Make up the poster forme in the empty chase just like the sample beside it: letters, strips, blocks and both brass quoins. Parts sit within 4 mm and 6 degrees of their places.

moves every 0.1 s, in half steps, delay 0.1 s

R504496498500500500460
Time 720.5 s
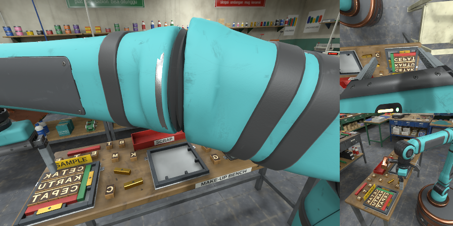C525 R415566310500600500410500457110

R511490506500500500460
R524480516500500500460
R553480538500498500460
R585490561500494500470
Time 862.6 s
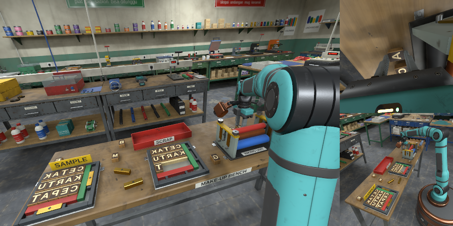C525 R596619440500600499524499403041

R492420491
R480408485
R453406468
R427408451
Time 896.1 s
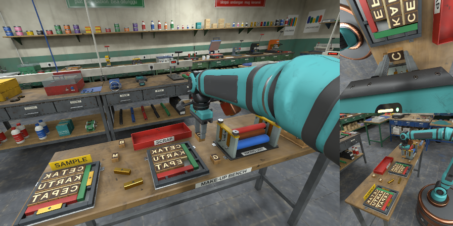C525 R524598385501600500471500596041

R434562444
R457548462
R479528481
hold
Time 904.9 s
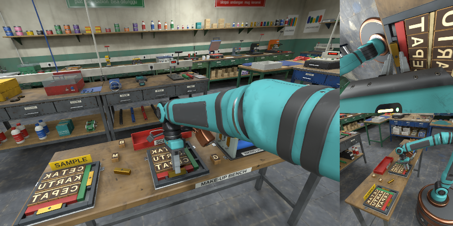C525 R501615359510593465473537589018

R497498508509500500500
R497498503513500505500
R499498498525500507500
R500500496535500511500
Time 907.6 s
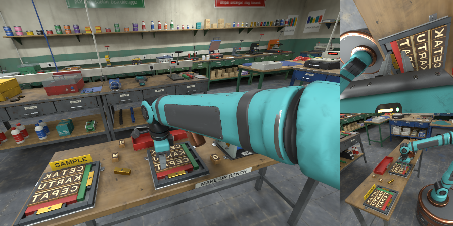C525 R482606362501600500486500599029

R359502522501542502500
R361512521499540503500
R369522520499532503500
R383530518499526503500
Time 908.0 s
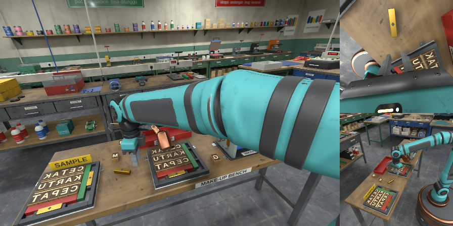C525 R456608366501600500511500599029

R416534512501516502500
R447532508
R477520503
R494508501
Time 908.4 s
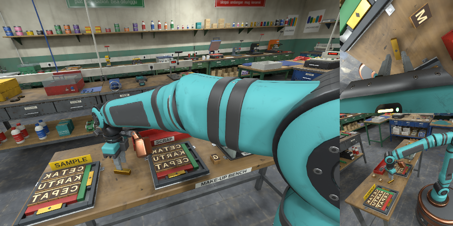C525 R444614368501600500518500598029

hold
hold
hold
hold
R502516499
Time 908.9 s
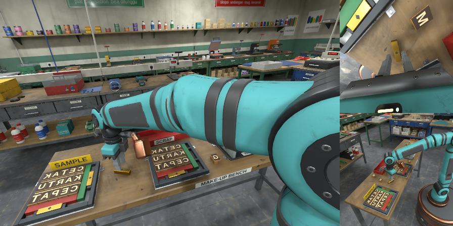C525 R444614368500600500518500598029

R504532498
R504536498
R502524499
R502510499
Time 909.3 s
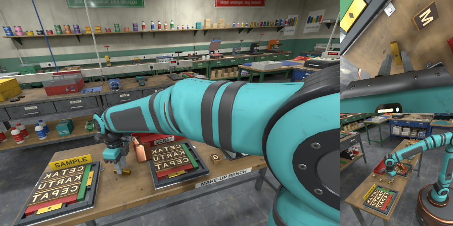C525 R444620368500600500518500598029

hold
hold
R501496497500500500481
hold
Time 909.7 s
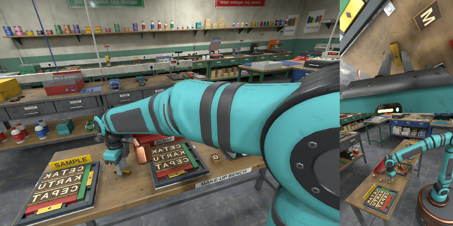C525 R444621368500600500518500598022

hold
R502498499
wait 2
R502474499
R504452500
R514430503500498500500
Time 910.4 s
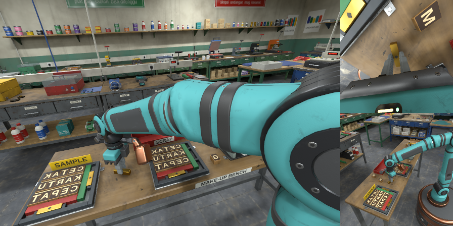C525 R444619368501600500518500598017

R531426506500490500500
R564436516500466500500
R595448524500442500500
R613462529501420502500
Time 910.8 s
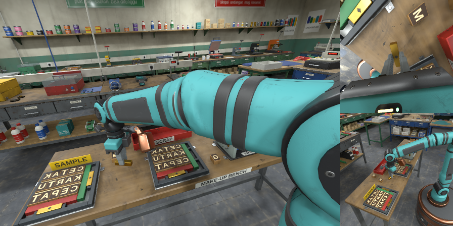C525 R451607370500600500505500600017

R615470529500408500500
R608478527502402499500
R604486525501400497500
R602492523494400496500
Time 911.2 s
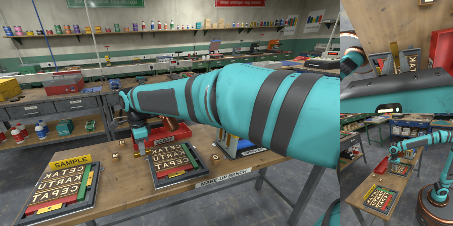C525 R471602375500600500450500586017

R604496523487400490500
R606498524484400483500
R609502525487398480500
R617508528490398476500
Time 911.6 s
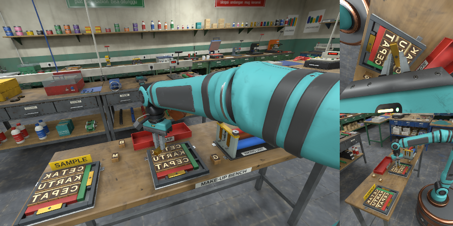C525 R490602380508599494408510539017

R622516530491402475500
R620524531495416474500
R613530529498436475500
R583534521500460474500
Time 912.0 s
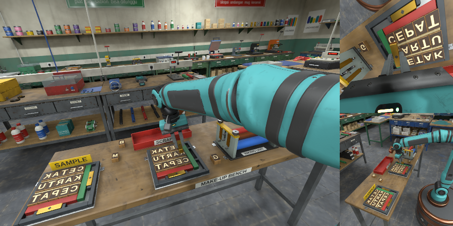C525 R511605385525597499405525482017

R551534513500480476500
R521524504501494482500
R507512501
R502500499501500497500
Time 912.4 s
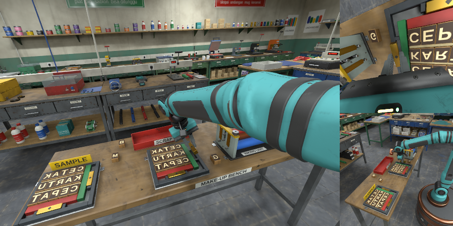C525 R520611388537593502412536470017

hold
hold
R499508498
R499516498
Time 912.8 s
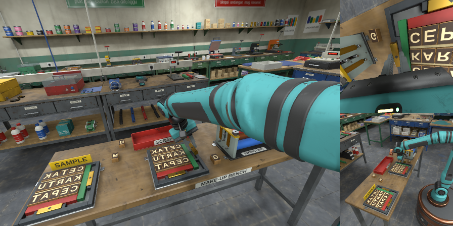C525 R520611388538593503412537470017

R499518498
R500512500
R499506503
R500502504503500501500
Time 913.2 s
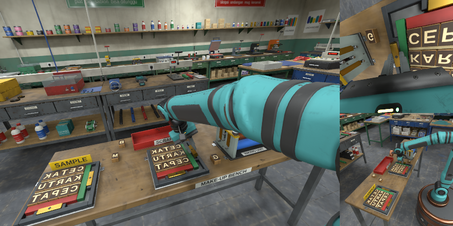C525 R520614388538593503412537470017

R499500503510500502500
R498502496518500505500
R496502495516500506500
R493500494508500508500
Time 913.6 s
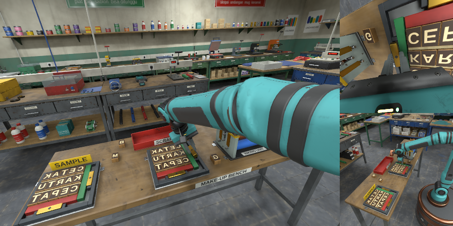C525 R520615388535593510411537473018

R494498496500500509500
R497498497495500513500
R501498497493500525500
R503500497491500534500
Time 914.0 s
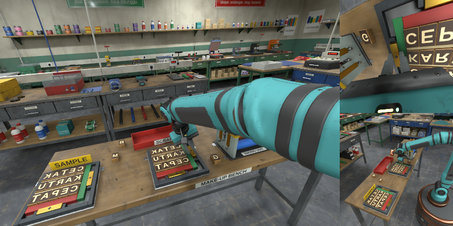C525 R519615388528596508408529473017

R506502498489500540500
R504506500489500540500
R504510500491500530500
R504512498495500519500
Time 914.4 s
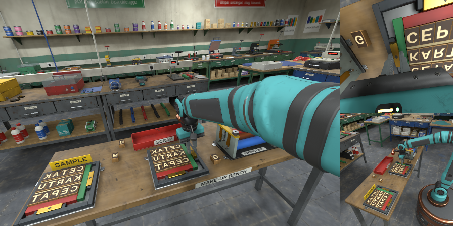C525 R520617388504600501404504472017

hold
hold
hold
R500498500501500502510
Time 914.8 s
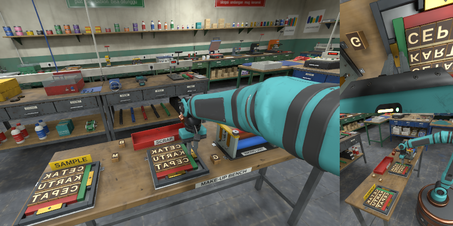C525 R520618388500600500404500472017

R500498500501500502506
hold
hold
hold
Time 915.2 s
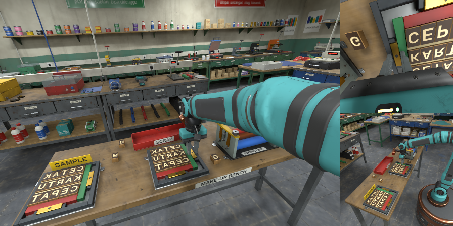C525 R520618388499600501404500472023

hold
R501484497
R501468497
R501438497
R499418498
R499398498
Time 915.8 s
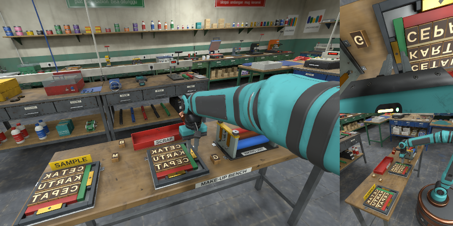C525 R520611388499600501404500472023

R499396498497500499540
R501408497497500499540
R502426499500500500540
R501450497500500500527
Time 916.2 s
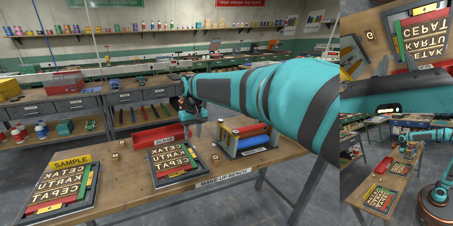C525 R520594388500600500404500472064

R499466498
R499484498
hold
hold
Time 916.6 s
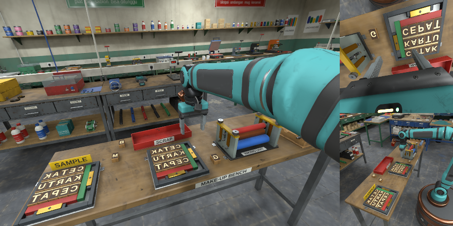C525 R520588388500600500404500472080

hold
hold
hold
hold
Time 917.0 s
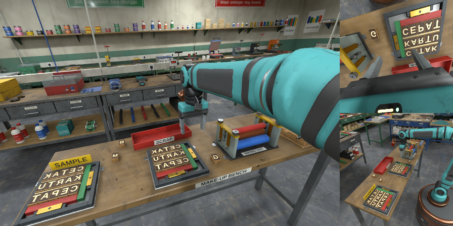C525 R520588388500600500404500472080

hold
hold
hold
hold
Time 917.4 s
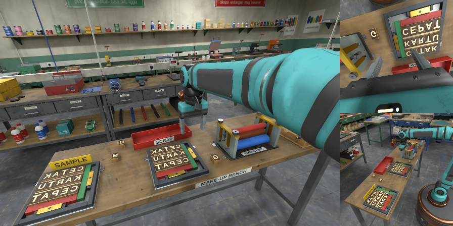C525 R520588388500600500404500472080

done
